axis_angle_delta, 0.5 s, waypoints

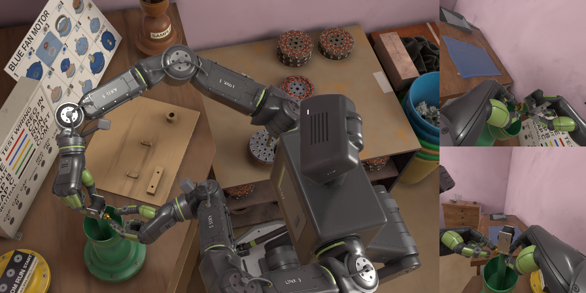R 571 -82 309, -25 57 -78, 52 76 38, 3, tips 16 34 124, 16 58 125, 7 45 62, -11 43 56, -22 42 51. L 519 -50 301, 83 -53 -17, -52 -85 11, 3, tips 15 -34 124, 15 -61 126, 7 -43 74, -10 -41 66, -22 -40 59. Base. Camera 436 454 1433, -15 -48 -86, -97 26 3

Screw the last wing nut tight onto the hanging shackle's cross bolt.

right position: 0.0 0.0 0.0; rotation: -0.98 -0.11 0.15 0.1; gripper: 0.0; thumb: 0.1 1.2 -0.3; index: 0.1 -1.0 -0.4; ring: 0.0 0.0 0.0; little: 0.0 0.0 0.0
left position: 0.1 0.2 0.0; rotation: -0.85 0.53 0.03 31.8; gripper: 0.3; thumb: 0.0 0.0 0.0; index: 0.1 0.0 -0.1; middle: 0.0 0.0 0.0; ring: 0.0 0.0 0.0; little: 0.0 0.0 0.0
base: 0.0 0.0 0.0
